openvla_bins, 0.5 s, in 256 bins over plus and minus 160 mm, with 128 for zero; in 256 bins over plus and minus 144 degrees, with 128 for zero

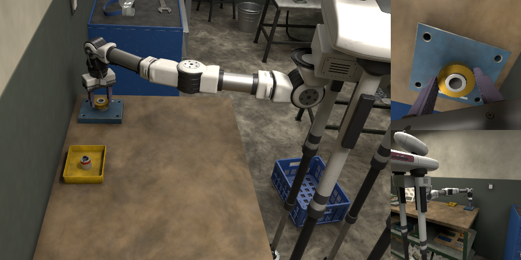R -358 -109 1493, -7 78 62, -82 31 -48, 58. Base. Camera 930, 8 -78 -62

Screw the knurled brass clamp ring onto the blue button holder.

128 130 130 127 136 134 110 128 128 128
